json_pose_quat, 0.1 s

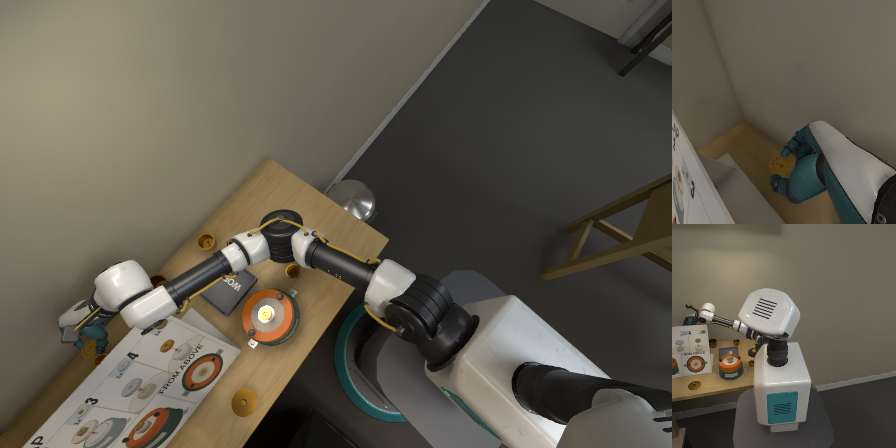R 548 -609 1062, 53 34 -78, 55 -84 0, 16, tips 15 26 124, 15 69 125, 6 45 63, -10 42 56, -22 42 51. Base. Camera 180 -260 1792, -26 -23 -94, -71 70 2
{"arm": {"position": [0.548, -0.609, 1.062], "rotation": [0.094, -0.903, -0.269, -0.320], "gripper": 0.016, "thumb": [0.015, 0.026, 0.124], "index": [0.015, 0.069, 0.125], "middle": [0.006, 0.045, 0.063], "ring": [-0.010, 0.042, 0.056], "little": [-0.022, 0.042, 0.051]}, "base": [0.000, 0.000, 0.000]}

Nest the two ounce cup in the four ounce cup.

{"arm": {"position": [0.551, -0.609, 1.062], "rotation": [0.094, -0.904, -0.270, -0.319], "gripper": 0.001, "thumb": [0.016, 0.037, 0.122], "index": [0.017, 0.059, 0.123], "ring": [-0.011, 0.042, 0.056]}, "base": [-0.023, -0.001, -0.015]}
